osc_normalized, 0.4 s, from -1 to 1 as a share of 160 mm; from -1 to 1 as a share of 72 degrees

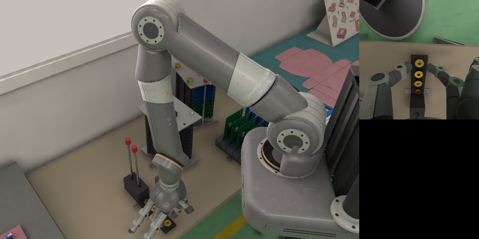R 367 -24 814, 3 3 -100, 68 73 4, 33, tips 0 -29 175, 30 123 159, 0 27 178, -30 123 159. Base. Camera 265 623 1826, 8 -75 -66, -99 -12 1

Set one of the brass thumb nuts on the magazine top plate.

[0.008, 0.006, -0.128, 0.000, 0.000, 0.000, 0.58, 0.000, 0.010, 0.000, 0.000, -0.007, 0.006, 0.000, -0.016, 0.001, 0.000, 0.000, 0.000, 0.000, 0.000, 0.000]
